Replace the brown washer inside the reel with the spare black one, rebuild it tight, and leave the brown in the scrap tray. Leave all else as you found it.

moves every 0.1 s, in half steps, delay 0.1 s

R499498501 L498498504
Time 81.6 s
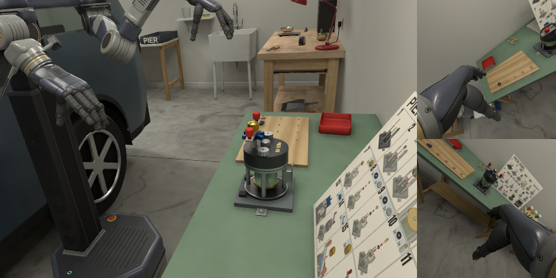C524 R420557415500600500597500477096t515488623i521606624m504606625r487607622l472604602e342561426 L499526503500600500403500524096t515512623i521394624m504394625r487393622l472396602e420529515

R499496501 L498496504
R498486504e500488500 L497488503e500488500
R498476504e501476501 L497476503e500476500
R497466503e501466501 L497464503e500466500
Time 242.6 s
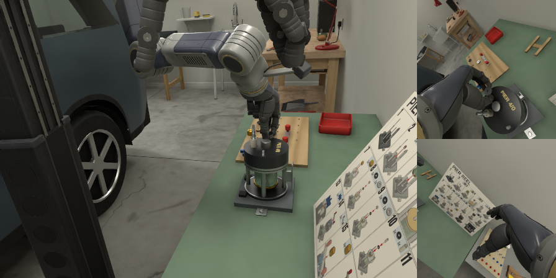C524 R500509314500600500600500492096t515488623i521606624m504606625r487607622l472604602e421513311 L528573414500600500462500408017t515470624i524438625m506439624r490458556l478458551e461529444

hold
Lt501489497i499508498m500504499r500499499
L497500503500504500500t500494499i499504499m500502500r500499500
L497500503500512500500t499500500i499500500m500499500r500501500
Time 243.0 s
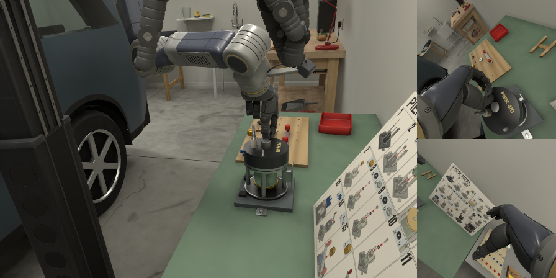C524 R500509314500600500600500492096t515488623i521606624m504606625r487607622l472604602e421513311 L528572414500600500466500406017t515470624i524438625m506439625r490458556l478458551e462528443

L498500504500548500500t500502500i500499500m500498500r500501500
L498500504500586500500t500503500i500498500m500497500
L497500503500602500500t500503500i500497500m500497500
L497498503500606500500
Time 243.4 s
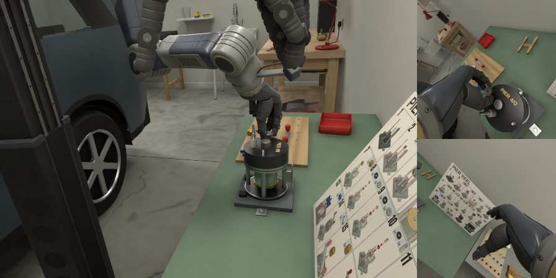C524 R500509313500600500600500492096t515488623i521606624m504606625r487607622l472604602e421513311 L528573414500600500436500423021t515472624i524436626m506436625r490458556l478458551e457532451

L499498501500606500500i500497500m500498500r500500502l500501501
L499498501499604499500m500498500r500501504l501503503
L499498501499596499500r500499505l500501504
L499498501499590499500m501498500r500501506l500501503
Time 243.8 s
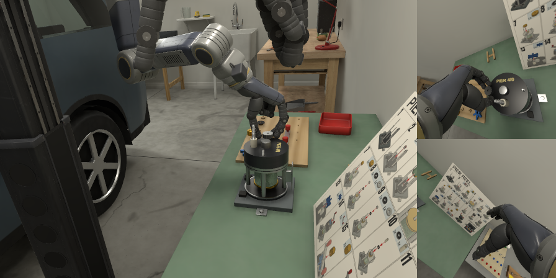C524 R500509314500600500600500492096t515488623i521606624m504606625r487607622l472604602e421513311 L528573414499600501400499491026t515474624i524433626m506433625r490459558l478459552e445536466

L500500503499588499500l501501505
L500500503499588499500r500502503l501501504
L500500503500588500500r500500502l501500504
L500498503500592500500r500500502l500500502
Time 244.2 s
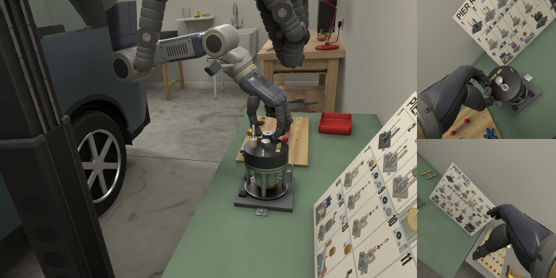C524 R500509314500600500600500492096t515488623i521606624m504606625r487607622l472604602e421513311 L528573414500600500421500562027t515474624i524432626m507432625r490460564l479461558e443537468

L499498501500588500500
L499498501499556499500
hold
L497498503500504500500
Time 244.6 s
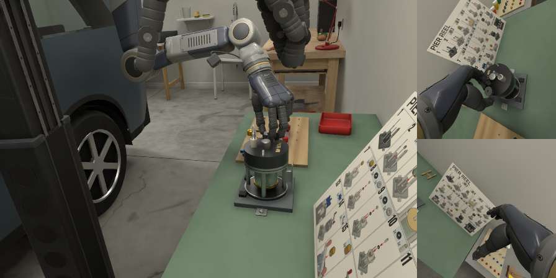C524 R500509314500600500600500492096t515488623i521606624m504606625r487607622l472604602e421513311 L528573414500600500460500591027t515474624i524432626m507432625r490460566l479461559e450536466

hold
hold
L497500503t500497500i500505499m500504500
Lt500496500i500506499
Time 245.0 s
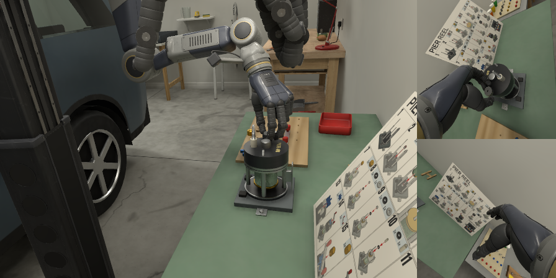C524 R500509314500600500600500492096t515488623i521606624m504606625r487607622l472604602e421513311 L528572414500600500461500592027t515474624i524432626m507432625r490460566l479461559e450536465

Lt500496500i500505500m500505500
Lt500496500i500499500m500505500
Lt500501500m500505500
Lt500499500i500502500m500501500
Lt501494498i499505499m499502498r500500499l500500499
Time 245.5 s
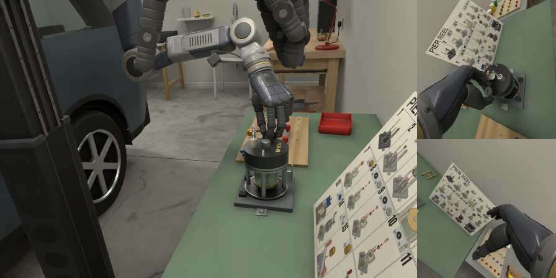C524 R500509314500600500600500492096t515488623i521606624m504606625r487607622l472604602e421513311 L528572414500600500461500592020t515471624i524436625m507437626r490460566l479461559e450536465

Lr500500497l501500497
L497500503500494500500t501493498m500503498
L497500503500460500500t501493498i500504499r500500497l501499497
L499498501500424500500t501492498i499505499m500504499r500500497l501499497
L497498503500410500500t501491498i499506499
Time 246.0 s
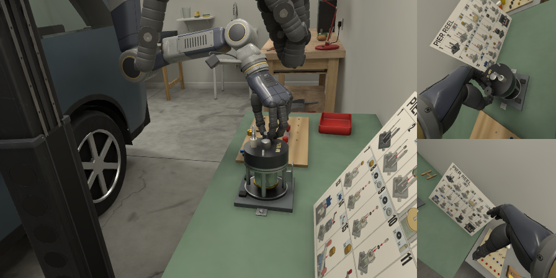C524 R500509314500600500600500492096t515488623i521606624m504606625r487607622l472604602e421513311 L528573414500600501436499577018t514470624i524437625m506437625r490460562l479460555e445536467

L497498503499410499500t502490497m500505498r500500497l500500498
L499500501499410499500t502489497i499508498m500506498r500499497l500500498
L499500501500412500500t502489497l500500498
L499500501500410500500r500499498l500499498
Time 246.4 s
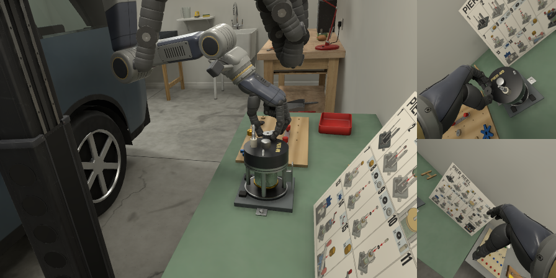C524 R500509314500600500600500492096t515488623i521606624m504606625r487607622l472604602e421513311 L528573414500600500404500529017t514469624i524437626m507437625r490460559l479460553e441537469

L499500501500404500500
L499500501500396500500t503488497r500499499
L500500503500394500500
L498500504500394500500r499499499l500499499e555476418
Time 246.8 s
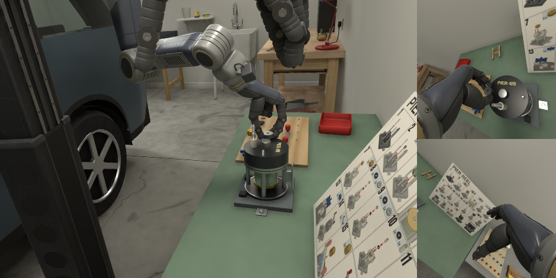C524 R500509314500600500600500492096t515488623i521606624m504606625r487607622l472604602e421513311 L528572414500600500410500457017t514469624i524438626m507438625r490459557l479459552e449536462

L498500504499394501500
L497500503499400501500
L497498503500438500500
L497498503500478500500
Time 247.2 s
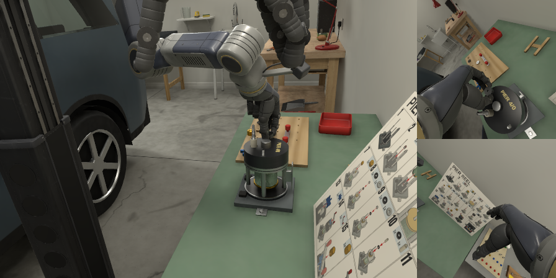C524 R500509314500600500600500492096t515488623i521606624m504606625r487607622l472604602e421513311 L528572414500600500462500408017t514470624i524438626m506438625r490458556l478458551e460529445

hold
hold
L497500503500502500500t502490498i499505498m500503499r500499500
L499500501500512500500t500497499i500502499m500501499
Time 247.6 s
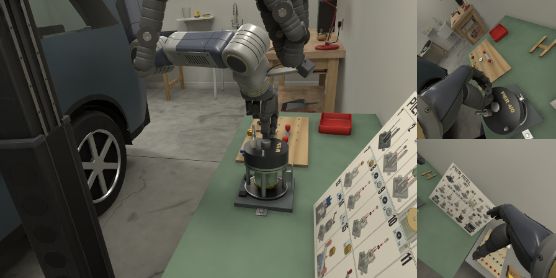C524 R500509314500600500600500492096t515488623i521606624m504606625r487607622l472604602e421513311 L528572414500600500465500406017t515470624i524438626m507438625r490458556l478458551e462528443

L500500503500548500500t500501500i500499500m500499500r500501500
L498500504500584500500t500502500i500498500m500498500r500501500
L497500503500602500500t500503500i500497500m500496500
L499500501500604500500t499503500i500496500m500496500
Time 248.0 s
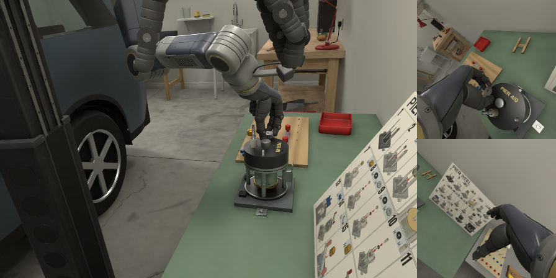C524 R500509314500600500600500492096t515488623i521606624m504606625r487607622l472604602e421513311 L528573414500600500422500437022t515472624i524435625m507436625r490458556l478458551e454534455

L499498501500604500500
L499498501499604499500t500501500i500497500m500498500r500500503l500501503
L499498501499598499500r500501503
L499498501499590499500r500501507l501502506
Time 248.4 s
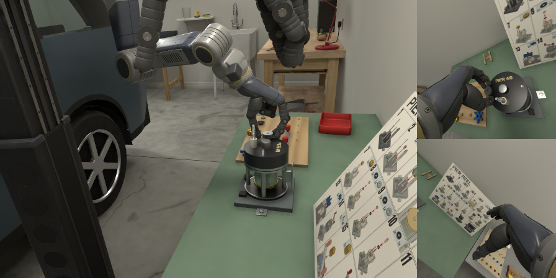C524 R500509314500600500600500492096t515488623i521606624m504606625r487607622l472604602e421513311 L528573414500600500400500500027t514474624i524432625m507433625r490459558l478459552e445536466

L500498503499588499500i499500500l500501504
L498498504500588500500l500500503
L498500504500588500500r500500502l500500502
L499500501500592500500r500500502
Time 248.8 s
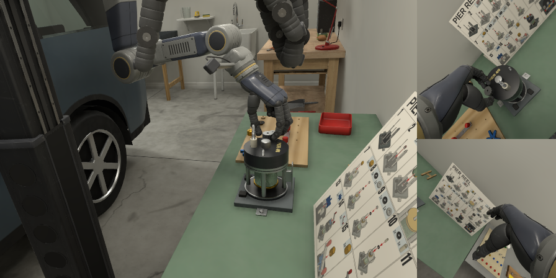C524 R500509314500600500600500492096t515488623i521606624m504606625r487607622l472604602e421513311 L528572414500600501421499562028t515474624i524431625m507432625r490460564l478460557e442537469

L499498501499588499500r500500502
L499498501499556499500l501500501
L499498501499520499500
hold
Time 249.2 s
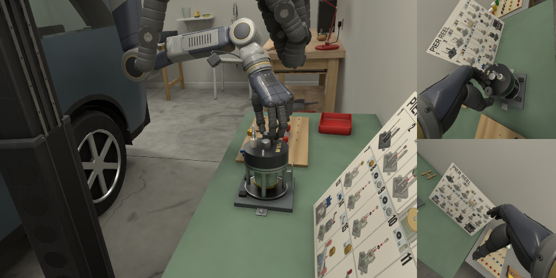C524 R500509314500600500600500492096t515488623i521606624m504606625r487607622l472604602e421513311 L528572414500600500461500592028t515474624i523431625m507432625r490460566l479460559e450536465

hold
Lt500496500i500504500m500503500
Li500505500m500504500l500501501
Lt500496500i500505500m500504501
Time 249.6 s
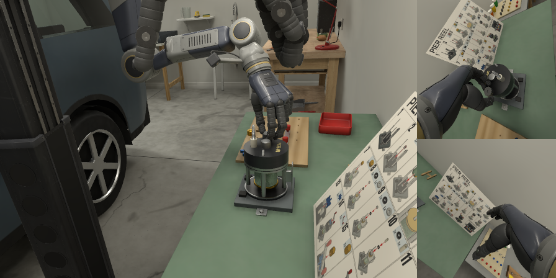C524 R500509314500600500600500492096t515488623i521606624m504606625r487607622l472604602e421513311 L528572414501600500461500592024t515473624i523433625m507434625r490460566l479460559e450536466

Lt500501500i500505500m500504501
Li500505500m500504500
Li500501500
Lt501494499i500502499l500499499
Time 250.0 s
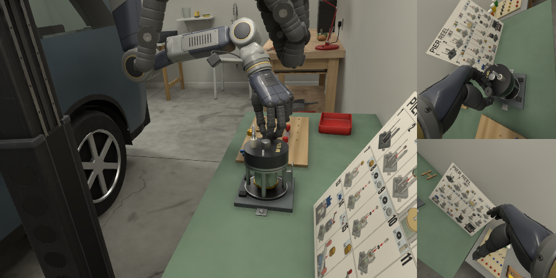C524 R500509314500600500600500492096t515488623i521606624m504606625r487607622l472604602e421513311 L528572414501600500461500592020t515473624i524438626m507438626r490460566l479461560e450536466

Lt501488498i499505498m499504498r500500497l501500498
L497498506500494500500t501486497i499506498m499505497l501500497
L498498504500460500500t501490498i499505499r500500497l501500497
L499500501500424500500i499506498m500506498r500500497
L497498503500410500500i499507498r500500497l501500497
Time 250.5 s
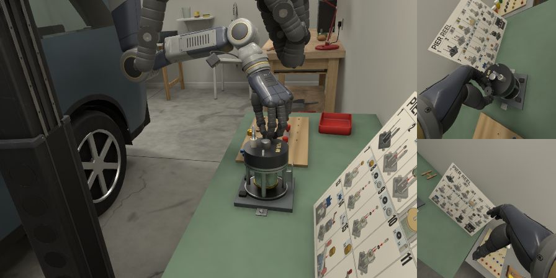C524 R500509314500600500600500492096t515488623i521606624m504606625r487607622l472604602e421513311 L528572414500600500450500586017t515470624i524438626m506438625r490460563l479461557e447536466

L497498503500410500500t501490497r500500497
L499500501500412500500t501489497i499508498m500507497r500500497l500500498
L497500503500412500500t502488497m500508497r500499497l500499498
L497500503500410500500t502487496
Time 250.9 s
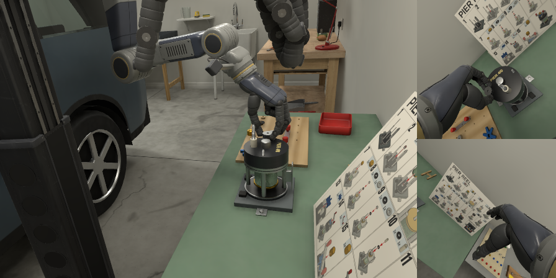C524 R500509314500600500600500492096t515488623i521606624m504606625r487607622l472604602e421513311 L528572414500600501407500537017t514470624i524438625m506438625r490460560l479461554e442537469

L497500503500404500500i498508497r500499498l500499498
L497500503500396500500l500499499
L499500501500394500500r500499499
L499500501500394500500
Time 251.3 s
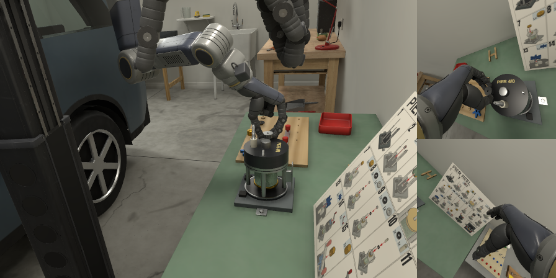C524 R500509314500600500600500492096t515488623i521606624m504606625r487607622l472604602e421513311 L528572414500600500406500467017t514470624i524438625m506438625r490459557l479460552e449536462

L498500504500394500500r499499499l500499499e554468413
L497498503500400500500
L496498501500438500500i499506498m500505498r499499499
Lt502490498i499505499m500504498
